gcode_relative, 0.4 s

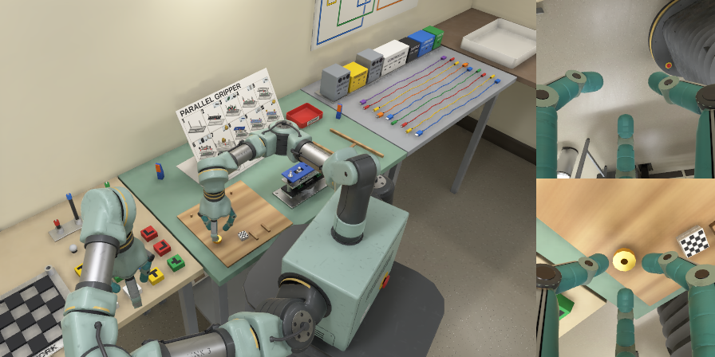R 443 -65 59, 0 0 -100, -100 -2 0, 37, tips 0 -27 146, 23 13 146, -23 13 146. L 353 322 298, 0 0 -100, 0 -100 0, 50, tips 0 33 147, 29 -16 147, -29 -17 146. Base. Camera -174 647 1130, 39 -63 -67, -84 -55 3

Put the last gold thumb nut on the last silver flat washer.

T1 G91 G1 X0.1 Y0.6 Z-25.9 A0.0 B0.0 C0.0 S37.3
T2 G91 G1 X0.0 Y0.0 Z0.0 A0.0 B0.0 C0.0 S50.5
